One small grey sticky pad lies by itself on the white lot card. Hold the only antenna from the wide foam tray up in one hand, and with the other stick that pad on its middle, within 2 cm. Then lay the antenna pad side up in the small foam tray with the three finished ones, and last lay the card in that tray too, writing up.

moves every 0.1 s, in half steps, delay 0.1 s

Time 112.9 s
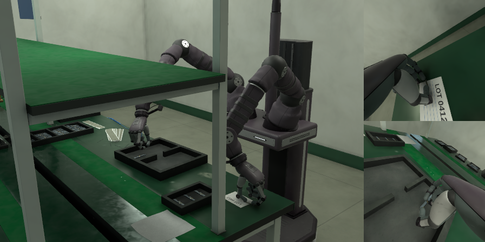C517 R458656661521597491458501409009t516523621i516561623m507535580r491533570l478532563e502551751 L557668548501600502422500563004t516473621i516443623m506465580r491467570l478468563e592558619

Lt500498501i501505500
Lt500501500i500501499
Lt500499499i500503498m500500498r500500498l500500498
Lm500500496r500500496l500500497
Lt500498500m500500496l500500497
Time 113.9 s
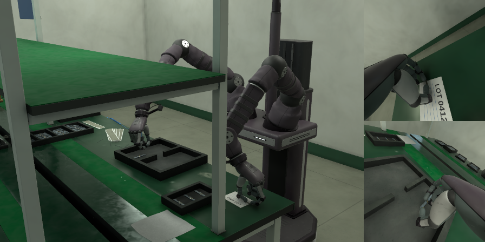C517 R458656661521597491458500409009t516523621i516561623m507535580r491533570l478532563e502551751 L557668548501600502422500563002t517472621i517445623m507465572r491466562l478467557e592558619

R500498500499496502500
R499498497499490502500 L502498501
R497498497501480504500 L502496501
R496498494500470506500 L502494501
R494498494499462508500 L502490501
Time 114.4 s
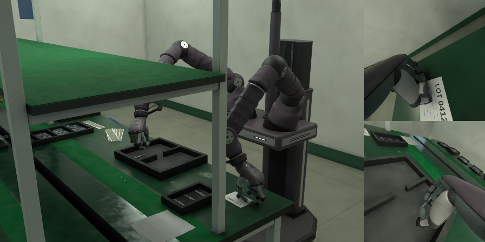C517 R458656661519598493467500406009t516523621i516561623m507535580r491533570l478532563e500554752 L557668548501600502422500563003t517472622i517445623m507464571r491466562l478466555e592558619

R492498493497458508500 L501486503
R490498492497456509500 L499480502
R490498492497456509500 L499474502
R492498493497464508500 L500474500
R495498496499478504500
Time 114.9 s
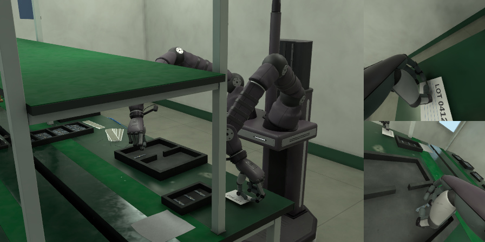C517 R456656659515599497496497400009t516523621i516561623m507535580r491533570l478532563e495563754 L557664548501600501422500563003t517472622i517445623m507464571r491466562l478466555e593556620

hold
L501496503
hold
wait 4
R503498499
hold
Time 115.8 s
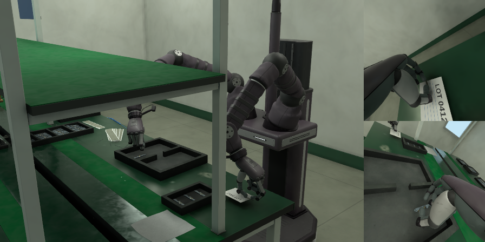C517 R455656659514599497501497400009t516523621i516561623m507535580r491533570l478532563e494565754 L557663548501600501422500563003t517472622i517445623m507464571r491466562l478466555e593555620

hold
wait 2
L502506501t500497498m500499499r500500499
L502512501m500499498l500499499
L502518501r500499499
L502520501
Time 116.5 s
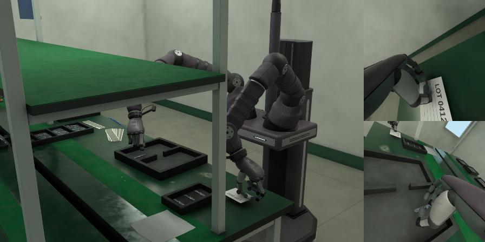C517 R455656658514599497501497400009t516523621i516561623m507535580r491533570l478532563e494565753 L557664548501600501422500563003t517472621i517445623m507463569r491466561l478466554e593556620

L502518501
L502514501
L502508501
L499506502498500499500
L499504502495500496500
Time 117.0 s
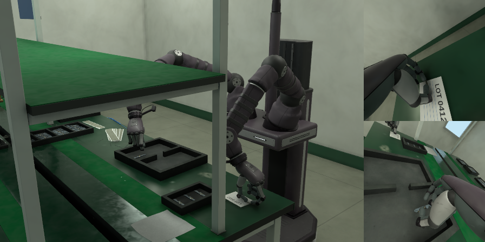C517 R455656658514599497501497400009t516523621i516561623m507535580r491533570l478532563e494565754 L558668548501600501422500563003t517472621i517445623m507463569r491465560l478465554e592558619

L499502504493500491500
L499502504491500488500e485514501
L499500504491500488500
L499500502493500491500
L501500503494500494500
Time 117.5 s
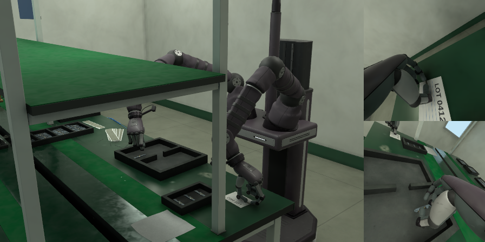C517 R455656658514599497501497400009t516523621i516561623m507535580r491533570l478532563e494565753 L557668548506600497422507563002t516471621i517444623m507463569r491465560l478465554e590559620

hold
hold
hold
L501502503499500497500
L501504503496500494500
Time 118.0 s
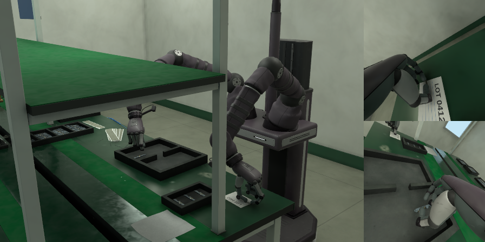C517 R455656658514599497501497400009t516523621i516561623m507535580r491533570l478532563e494565753 L557668547509599494423511563002t516471621i517444623m507463569r491465560l478465554e588560620

L501504503493500491500
L501504503491500488500
L501504503491500488500
L501504503493500491500
L501504503494500494500
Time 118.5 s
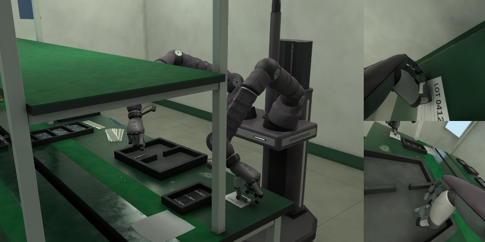C517 R455656658514599497501497400009t516523621i516561623m507535580r491533570l478532563e494565753 L557667547516598489424519562002t516471620i517444624m507463569r491465560l478465554e585561622

Lt501499500i501506497
hold
hold
R500498500501492503500 L504502501
R499498497501484504500 L504500501
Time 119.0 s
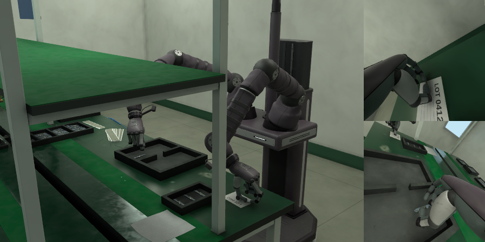C517 R455656658514599497502497400009t516523621i516561623m507535580r491533570l478532563e494565753 L557667547517598488424521562002t516471620i517444624m507463569r491465560l478465554e584561622

R496500494500470506500 L502496501
R494500494499462508500 L502492501
R492500493499456510500 L502486501504500501500
R492498493499452510500 L504480501506500506500
R492498493499452510500 L504472499509500510500
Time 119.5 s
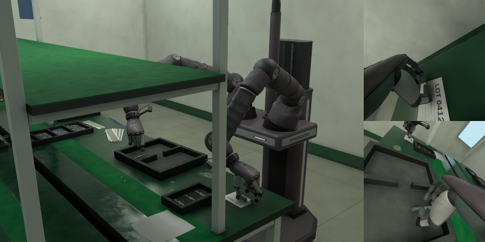C517 R454657657509600500524497403009t516523621i516561623m507535580r491533570l478532563e492570751 L557666547517598489424520562003t517472621i517445623m507463569r491465560l478465554e585561622

R492500493499454510500 L504470499512500515500
R495500496499468508500 L503476499
R499500497499482504500
R500498500
R500498500500498500500 L502496501
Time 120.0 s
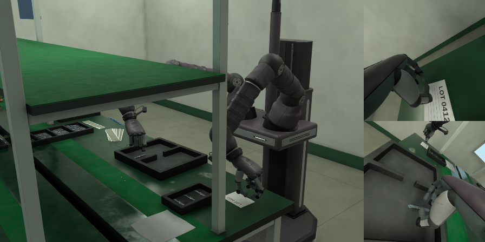C517 R452657656504600500547498412009t516523621i516561623m507535580r491533570l478532563e490577746 L558662547510599494423511563003t517472621i517445623m507463569r491465560l478465554e590556622

hold
R502498501
R502502501500496500500 L502490501501502503500
R503508499499490502500 L502476501504510506500
R501516496499480504500 L504456501507520509500
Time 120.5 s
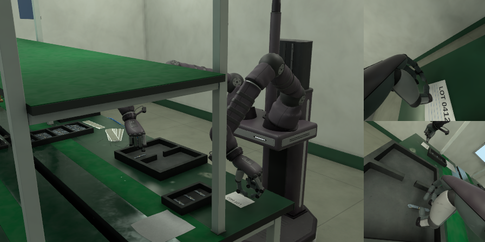C517 R452657656504600500548499412009t516523621i516561623m507535580r491533570l478532563e490577746 L558661547509599495423510563003t517472621i517445623m507463569r491465560l478465554e590556622

R499526496498468506500 L506436500510530512500
R498532495498464506500 L506428502510538514500
R497536497501468504500 L505438504507544511500
R499530497501476504500 L503454510504548508500
R501524498 L504466512503550503500
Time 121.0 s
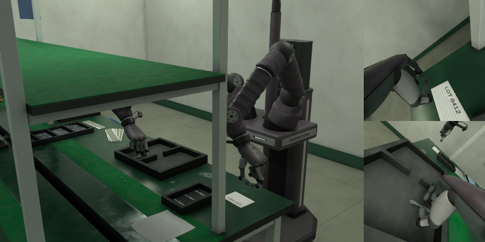C517 R451664655500600500566500425009t516523621i516561623m507535580r491533570l478532563e490586738 L558649548500600499443501582003t517472621i517445623m507463569r491465560l478465554e602543625

R500514500 L504476512502542501500
hold
hold
Ri499500500
R501502503
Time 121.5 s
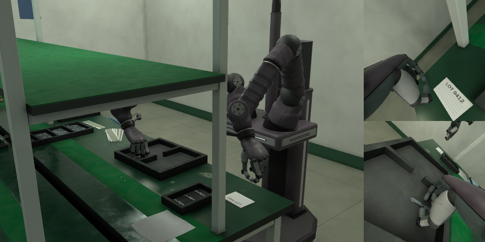C517 R451665654500600500568500427009t516523621i516560622m507535580r491533570l478532563e490587737 L558646549500600500459500591003t517472621i517445623m507463569r491465560l478465554e607539627

hold
Rt500505500i500496501 L502498501
Rt501505500
Ri501496500
Ri501495500
Rt500501500 L501498503
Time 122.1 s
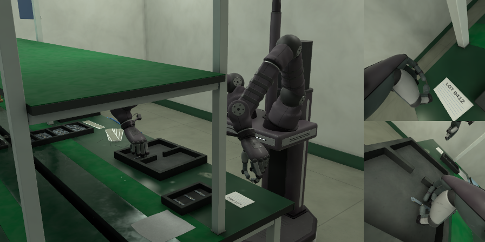C517 R451665654500600500568500427002t517528621i517556622m507535580r491533570l478532563e490587737 L558646549500600500459500591003t517472621i517445623m507463569r491465560l478465554e607539627

Rt500502500i500495500
Rt500503500i500495500
Rt500503500i500495500
Rt500503500i500495500 Lt499498499m500500499r500500499l500500499
Rt500498500i500499500
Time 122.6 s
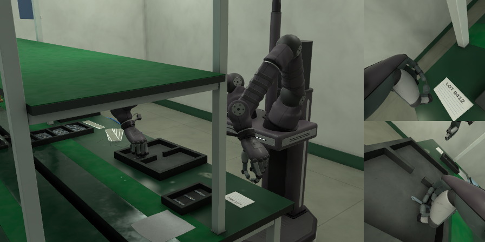C517 R451665654500600500568500427000t517531622i517552623m507534580r491533570l478532563e490587737 L558646549500600500459500591003t517472621i517445623m507463568r491465560l478465554e607539627

Rt500501499i501497498m500501499r500500499l500500499
Rt500502499m500500497r500500497l500500497
Rt500503499i500496498m500500496r500500496
Ri500496499m500500496r500500496l500500497
Rm500500497r500501497l500501497
